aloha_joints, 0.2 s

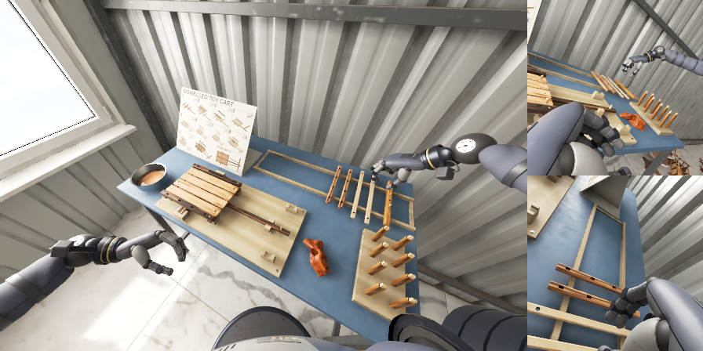R joints 110 89 -118 96 113 -51 -40, 475 -459 128, 0 0 -100, 79 61 0, 28, tips 15 25 125, 24 68 125, 7 68 125, -10 40 66, -22 39 59. L joints -10 68 -16 111 145 -64 -31, 295 195 114, -59 -73 -33, -73 66 -16, 20, tips 15 -29 124, 21 -64 126, 4 -64 125, -12 -65 122, -28 -67 110. Torso joints 668. Base. Camera 129 -9 580, 68 -8 -73, -11 -99 0
[-0.171, 1.182, -0.284, 1.944, 2.535, -1.112, -0.539, 0.21, 0.015, -0.029, 0.124, 0.021, -0.064, 0.126, 0.004, -0.064, 0.125, -0.012, -0.065, 0.122, -0.028, -0.067, 0.110, 1.911, 1.554, -2.054, 1.684, 1.965, -0.892, -0.697, 0.29, 0.015, 0.025, 0.125, 0.024, 0.068, 0.125, 0.007, 0.068, 0.125, -0.010, 0.040, 0.066, -0.022, 0.039, 0.059, 0.668, 0.000, 0.000, 0.000]

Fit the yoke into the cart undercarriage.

[-0.171, 1.182, -0.285, 1.943, 2.535, -1.112, -0.539, 0.21, 0.015, -0.029, 0.125, 0.021, -0.064, 0.126, 0.004, -0.064, 0.126, -0.012, -0.065, 0.122, -0.028, -0.067, 0.110, 1.830, 1.503, -2.073, 1.469, 2.207, -0.963, -1.112, 0.29, 0.015, 0.026, 0.125, 0.024, 0.068, 0.125, 0.007, 0.068, 0.125, -0.010, 0.040, 0.066, -0.021, 0.039, 0.059, 0.668, 0.000, 0.000, 0.000]
